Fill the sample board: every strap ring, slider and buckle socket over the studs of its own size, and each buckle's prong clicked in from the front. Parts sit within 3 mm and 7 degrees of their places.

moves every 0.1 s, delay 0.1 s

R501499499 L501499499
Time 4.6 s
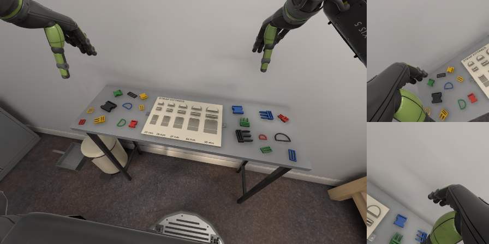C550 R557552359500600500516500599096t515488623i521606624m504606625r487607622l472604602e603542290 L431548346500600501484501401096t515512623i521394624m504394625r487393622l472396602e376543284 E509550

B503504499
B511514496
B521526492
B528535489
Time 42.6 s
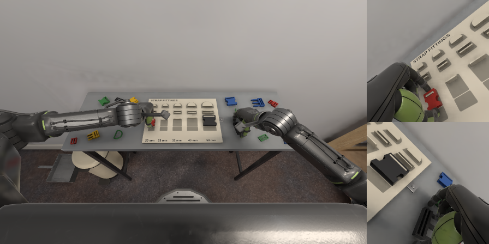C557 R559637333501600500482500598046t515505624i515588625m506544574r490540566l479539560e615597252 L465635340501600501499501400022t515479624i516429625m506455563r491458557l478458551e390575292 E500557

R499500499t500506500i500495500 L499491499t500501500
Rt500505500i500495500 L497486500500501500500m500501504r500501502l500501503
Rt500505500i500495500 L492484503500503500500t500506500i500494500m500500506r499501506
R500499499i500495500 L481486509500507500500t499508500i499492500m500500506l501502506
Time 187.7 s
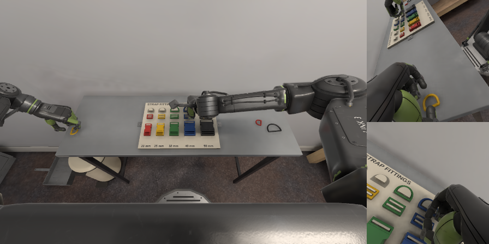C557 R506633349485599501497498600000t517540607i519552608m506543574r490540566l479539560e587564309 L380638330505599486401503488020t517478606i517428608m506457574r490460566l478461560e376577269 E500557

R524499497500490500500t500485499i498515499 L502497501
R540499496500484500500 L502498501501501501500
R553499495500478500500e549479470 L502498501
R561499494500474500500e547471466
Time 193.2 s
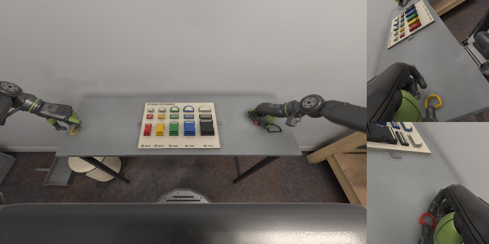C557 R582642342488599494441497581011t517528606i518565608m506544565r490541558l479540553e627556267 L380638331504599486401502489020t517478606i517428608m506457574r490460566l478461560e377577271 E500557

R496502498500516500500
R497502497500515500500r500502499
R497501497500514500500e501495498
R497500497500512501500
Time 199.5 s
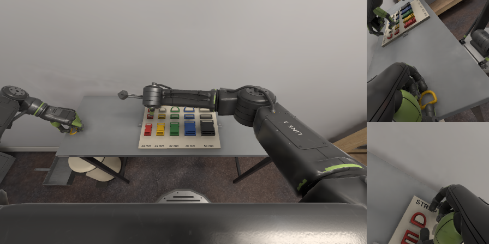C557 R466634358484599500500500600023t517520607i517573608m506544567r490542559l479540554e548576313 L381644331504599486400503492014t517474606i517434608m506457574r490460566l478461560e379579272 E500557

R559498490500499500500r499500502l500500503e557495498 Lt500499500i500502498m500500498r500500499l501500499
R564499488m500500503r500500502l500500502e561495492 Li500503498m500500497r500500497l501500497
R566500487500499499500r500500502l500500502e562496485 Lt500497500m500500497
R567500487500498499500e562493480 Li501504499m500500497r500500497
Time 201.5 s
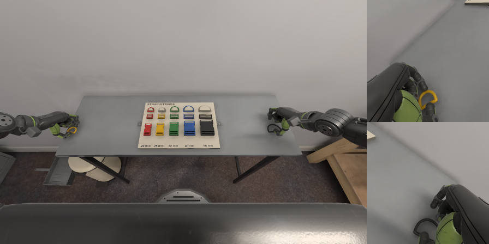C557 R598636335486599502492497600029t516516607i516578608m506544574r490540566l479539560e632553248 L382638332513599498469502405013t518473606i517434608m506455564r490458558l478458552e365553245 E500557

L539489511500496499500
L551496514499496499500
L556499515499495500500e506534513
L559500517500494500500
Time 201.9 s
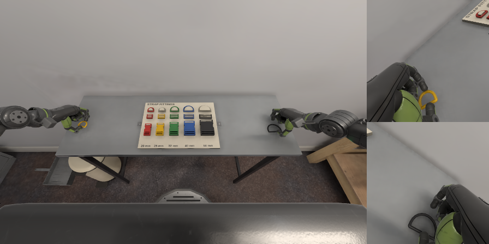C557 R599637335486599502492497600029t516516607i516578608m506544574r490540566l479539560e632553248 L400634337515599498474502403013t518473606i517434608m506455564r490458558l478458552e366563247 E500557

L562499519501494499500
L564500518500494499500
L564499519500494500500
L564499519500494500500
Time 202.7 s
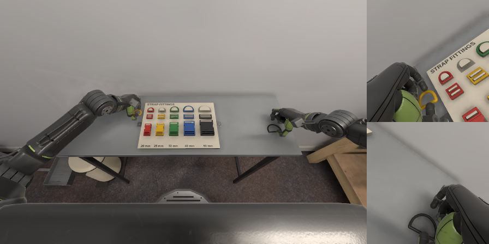C557 R599637335486599501492497600029t516516607i516578608m506544574r490540566l479539560e632553248 L456634353517599500492502400013t518473606i517434608m506455564r490458558l478458552e396601275 E500557

L547504513500495499500e540514526
L533503509
L520502505501498500500
L509501502
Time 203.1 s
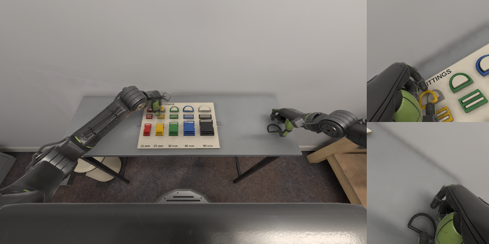C557 R599637334486599501492498600029t516516607i516578608m506544574r490540566l479539560e632553247 L474636358517598501498501400013t518473606i517434608m506455564r490458558l478458552e407604283 E500557

hold
hold
hold
hold
R498499499
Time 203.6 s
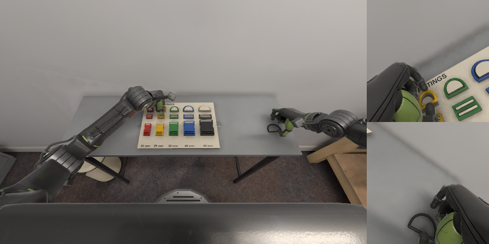C557 R599637334486599501492497600029t516516607i516578608m506544574r490540566l479539560e632553248 L476636358517598501499502400013t518473606i517434608m506455564r490458558l478458552e410605284 E500557

R497499499 L498499499
hold
hold
hold
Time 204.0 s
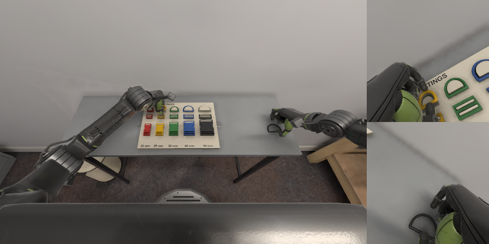C557 R598637334486599501492497600029t516516607i516578608m506544574r490540566l479539560e632553248 L476636358517598501499502400013t518473606i517434608m506455564r490458558l478458552e409605284 E500557

L498500499499501499500
L496501499498502498500
L496501500
L497501500499501499500
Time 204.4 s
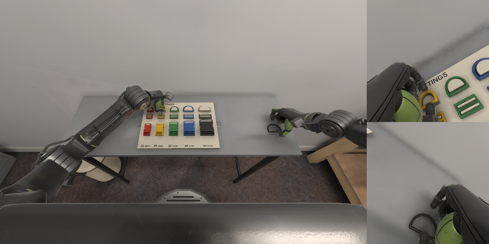C557 R598637334486599501492497600029t516516607i516578608m506544574r490540566l479539560e632553248 L475637358519598499497500400013t518473606i517434608m506455564r490458558l478458552e409605283 E500557

L498501499
L499502499
L500503499
L500503499
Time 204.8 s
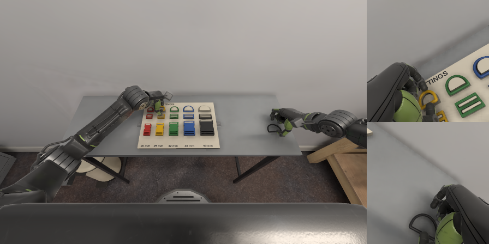C557 R598637334486599501492497600029t516516607i516578608m506544574r490540566l479539560e632553248 L475638358519598499497499400013t518473606i517434608m506455564r490458558l478458552e408605283 E500557

L499503499
L499502499
hold
L499500499t498498498
hold
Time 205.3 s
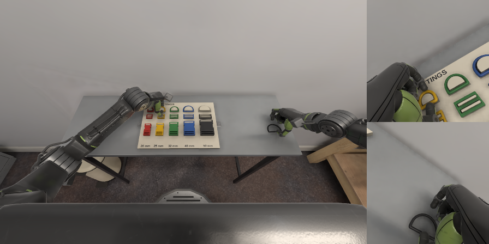C557 R598637334486599501492497600029t516516607i516578608m506544574r490540566l479539560e632553248 L475639359519598498497499400013t518473606i517434608m506455564r490458558l478458552e408605283 E500557

hold
R499501499 L499501499t500499499i501503499
R499505499500500499500 L499502499t501500500i500501500
R500509499 Lt500502501i500498500
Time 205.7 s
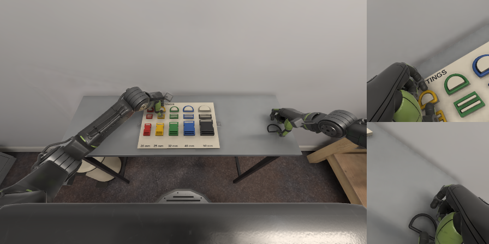C557 R598638334486599501492497600029t516516607i516578608m506544574r490540566l479539560e632553248 L475639359519598498497499400013t517473606i517434608m506455564r490458558l478458552e408605283 E500557

R500512499 L499500499t500504501i500497500
R499511499 L499494499
R499506499500501500500t501505500i501495500 L499483498
R499504498 L496466498501501500500t499501500m500501503r500500502l500501502
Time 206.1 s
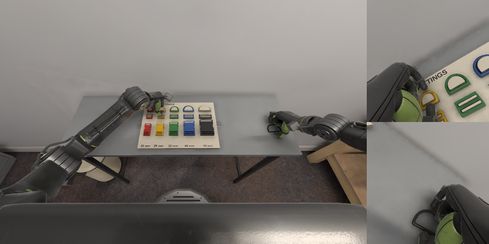C557 R599642334487599501492497600029t516516607i516578608m506544574r490540566l479539560e631554250 L475639358519598498497499400017t518476607i517431608m506455564r490458558l478458552e408605283 E500557

Rt501505500i501495500 L491454496500502501500t499505499i499494499m500501506r500502503l500502504
Rt501505500i500495500 L480451492500505502500t498512507i498484510m500501507r500501506l500500503
Ri500495500 L468455486500508502500t499517515i498474517m500500506l500500503
Ri501495500 L454467480500512503500t499526517i499473514m500500504r500500504l500500503e456473483
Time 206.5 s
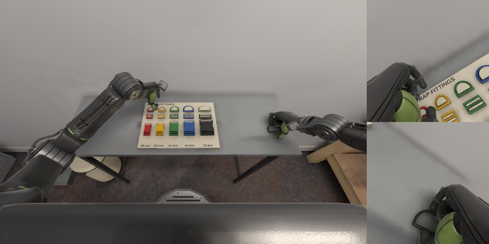C557 R599642334487599501493498600024t516519606i517572608m506544574r490540566l479539560e631554251 L471621357518598498493500400025t517481608i516424611m506457569r490460561l478460555e404599287 E500557

Rt500501500i500499499r500500499l500500499 L444481474500514505500t498524510i500483505m500500503l500500502
Rt500503499i501497498m500500497r500500497l500500497 L438492471501516505500t500516502i500491499r500500502
L437498469501517505500t500507498i500496499l500500501
R500502500t500504500i500495499m500500497r500500497 L437500469501516504500t500503499l501501502
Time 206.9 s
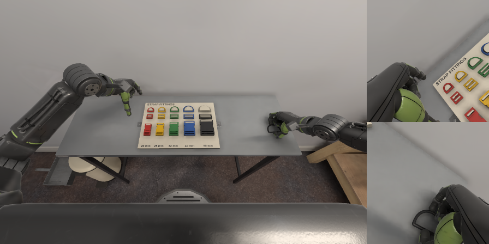C557 R599642334487599501493498600023t516520606i517571608m506544574r490540565l479539559e632555251 L448612347511599497473500404067t515509624i515397624m506457574r490460565l478459558e383587274 E500557

R500501500i500495499m500500497r500500497l501501498 L439500471501516504500
R500500500 L446499475502514504500
R500499500m500500497r500500497l501501498 L455499480502511503500
R500495500i501495498m500500497r500500497l500500498 L469499486501508502500
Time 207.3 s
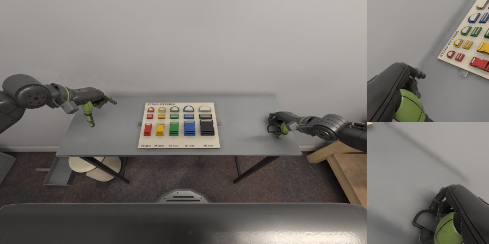C557 R599642335487599501493498600022t516521606i517571608m506544569r490540561l479540556e632555251 L419612333503600499450501414072t515512623i515394624m506457574r490460566l479460560e365557247 E500557

R499489500 L481498492500505501500
R494481502m500500497r500501498l500500498 L491499496500502501500
R485478505
R470482510
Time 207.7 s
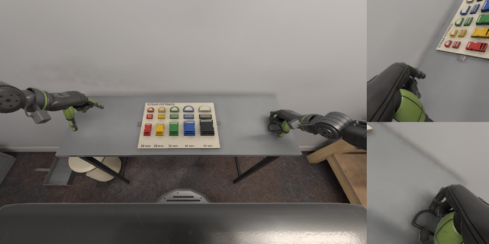C557 R598638335487599501493498600022t516520607i517571608m506544566r490540559l479540554e632553249 L411612330501600500444500417072t515512623i515394624m506457574r490460566l479460560e364548245 E500557

R455488515499501500500e496504526
R441494520499502501500r500501499l500501499e490508542
R433498523500502501500e483513552
R429501523500502501500e476518556
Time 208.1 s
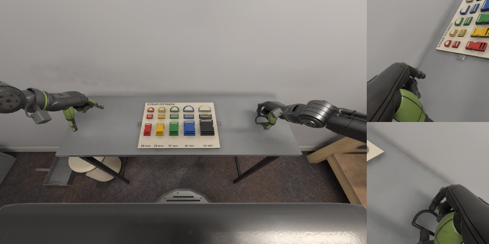C557 R579632341486599501494498600022t516520607i517571608m506544565r490541558l479540553e630555260 L411612330500600500444500417072t515512623i515394624m506457574r490460566l479460560e364548245 E500557

R429500523500502501500e469518557
R428501523500502501500
R431502523500502500500
R438505520500502500500
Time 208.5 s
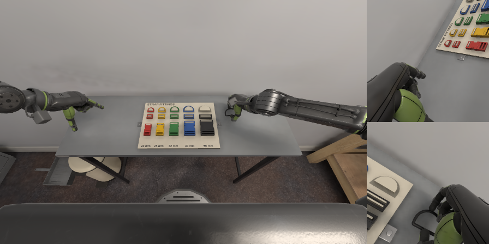C557 R544634353484599501498499600022t516520607i517571608m506544565r490542557l478541552e612565290 L412612330500600500444500417072t515512623i515394624m506457574r490460566l479460560e365548244 E500557

R449506516e460513534
R466505510501501501500e471507522
R480502506
R492501502
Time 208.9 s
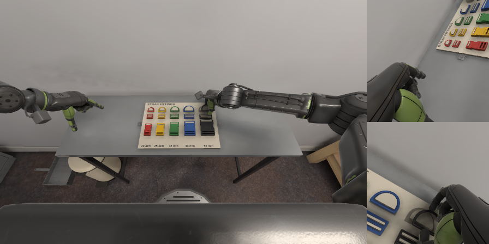C557 R526636359484599501500499600022t516520607i517571608m506544565r490542557l478541552e601569300 L412612330501600500444500417072t515512623i515394624m506457574r490460566l479460560e365547244 E500557

hold
hold
L500499499
hold
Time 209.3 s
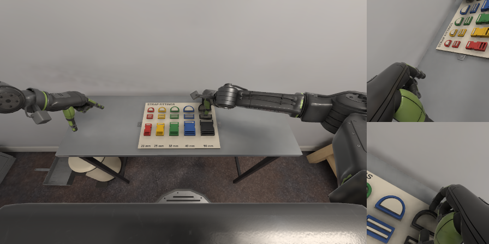C557 R523636360484599501500499600022t516520607i517571608m506544565r490542557l478541552e598570301 L412612330501600500444500417072t515512623i515394624m506457574r490460566l479460560e365547244 E500557

hold
hold
R502499499 L502499498
R503499499 L503499498
hold
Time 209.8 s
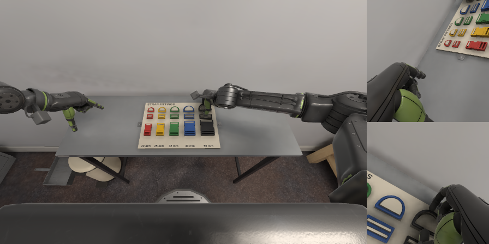C557 R524636360484599501500499600022t516520607i517571608m506544565r490542557l478541552e599570301 L412612330501600500444500417072t515512623i515394624m506457574r490460566l479460560e365547244 E500557

L502498499
hold
hold
R500496500498500500500 L501499499
R500494500497500500500
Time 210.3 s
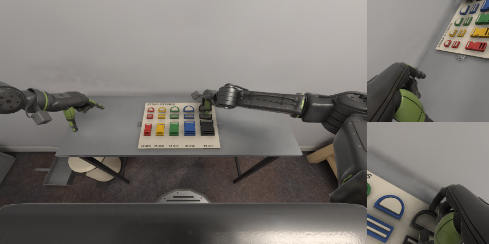C557 R524636360484599501500499600022t516520607i517571608m506544565r490542557l478541552e599569301 L412612330501600500444500417072t515512623i515394624m506457574r490460566l479460560e365547244 E500557

R501496500497500500500
R501500499497500500500
R501501499
R501502499
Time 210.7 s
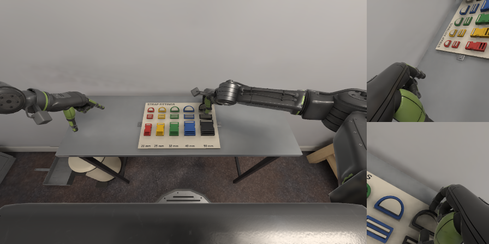C557 R524635360484599497500503600022t516520607i517571608m506544565r490542557l478541552e598568302 L412612330501600500444500417072t515512623i515394624m506457574r490460566l479460560e365547244 E500557

R501503499
R501503499
R501503499
R501502499
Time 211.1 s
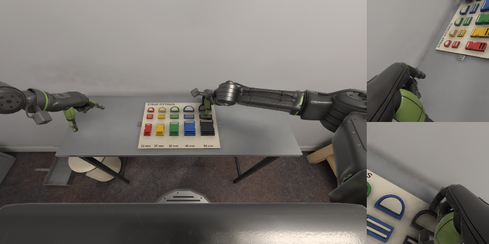C557 R524637360484599496500504600022t516520607i517571608m506544565r490542557l478541552e598569302 L412612330501600500444500417072t515512623i515394624m506457574r490460566l479460560e365547244 E500557

hold
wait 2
R501500499
R501502500i501497499
Rt500501500i500499500
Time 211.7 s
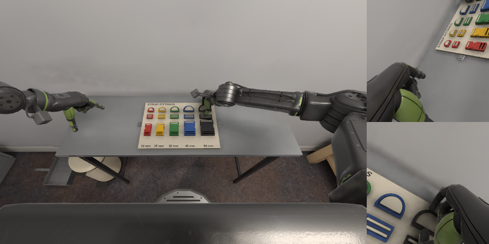C557 R524638360484599496500504600022t516520607i517571608m506544565r490542557l478541552e598570301 L412612330501600500444500417072t515512623i515394624m506457574r490460566l479460560e365547244 E500557

R500500499t500499500i500501500
Rt499496500i499503500
R501498499t498496500i499504500
R501491499t500498500m500500502r500499502l500499501
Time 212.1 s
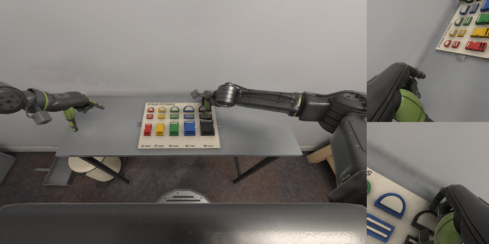C557 R524639360484599496500504600024t516519607i517572608m506544565r490542557l478541552e597570301 L412612330501600500444500417072t515512623i515394624m506457574r490460566l479460560e365547244 E500557

R502480499i500502500m500499505r500498503
R504466498m500500506r500497503l501497503
R507455495500498500500t500496502i499505503m500500506r500500505l501499505e512475498
R517451490500495499500t500492510i499513515m500500504r500500504e520471491
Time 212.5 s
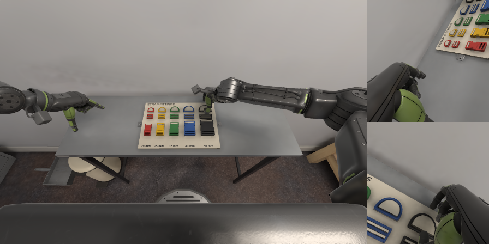C557 R524630360484599497500503600027t516517607i516576608m506543569r490540560l478540553e599566301 L412612330501600500444500417072t515512623i515394624m506457574r490460566l479460560e365547244 E500557

R528454484500492497500t499483516i499528515m500500503r500501503e529473481
R540468478501487497500t498476513i500524510r500500502l500500502e536478469
R548483473501484496500t501480506r500500502l500500502e541483458
R553492469501483496500t500488500m500500501 L501498499500500500500
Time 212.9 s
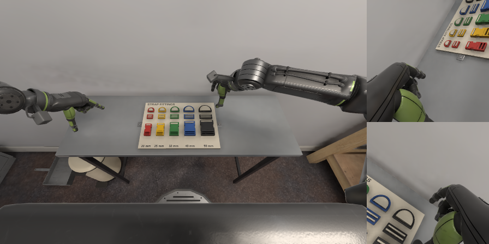C557 R536612354488599496488502599058t515500623i515603624m506543573r490540564l479539558e612555293 L412612330501600500444500417072t515512623i515394624m506457574r490460566l479460560e365547244 E500557

R555497468502483496500
R555500469502483496500
R553500470502483496500
R547499473503484497500t500499500
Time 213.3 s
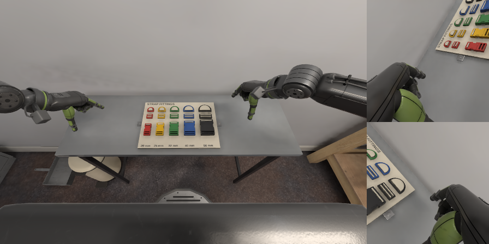C557 R559610341495600497463501593071t515488623i515605624m506543574r490540566l479539559e627551269 L412611330501600500444500417072t515512623i515394624m506457574r490460566l479460560e364547244 E500557

R539500477502487498500
R527500484501491498500
R516499491501495498500
R508499496500497499500
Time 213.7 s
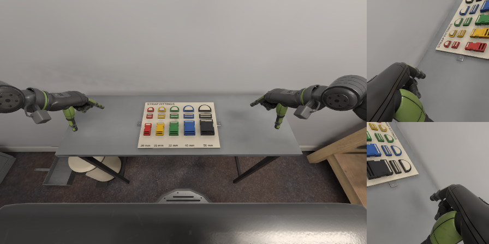C557 R576610331499600500446500584072t515487623i515605624m506543574r490540566l479539559e632550250 L412611330501600500444500417072t515512623i515394624m506457574r490460566l479460560e364547245 E500557

hold
R500500500500500500500
hold
R500500499
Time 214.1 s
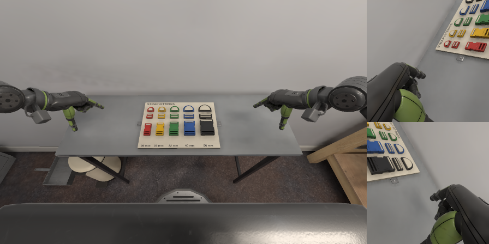C557 R578610330500600500444500583072t515487623i515605624m506543574r490540566l479539559e632550248 L412611330501600500444500417072t515512623i515394624m506457574r490460566l479460560e365547244 E500557

hold
hold
hold
hold
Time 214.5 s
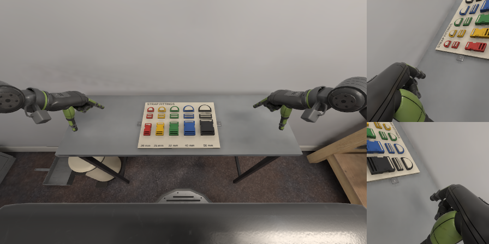C557 R578610330500600500444500583072t515487623i515605624m506543574r490540566l479539559e632550248 L412611330501600500444500417072t515512623i515394624m506457574r490460566l479460560e364547245 E500557

hold
hold
hold
hold
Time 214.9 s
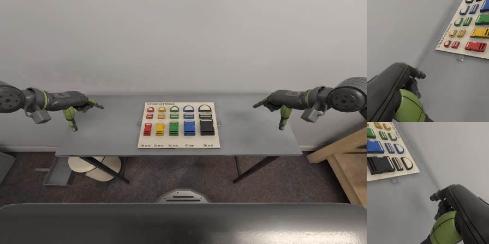C557 R578610330500600500444500583072t515487623i515605624m506543574r490540566l479539559e632550248 L412611330501600500444500417072t515512623i515394624m506457574r490460566l479460560e365547245 E500557

done
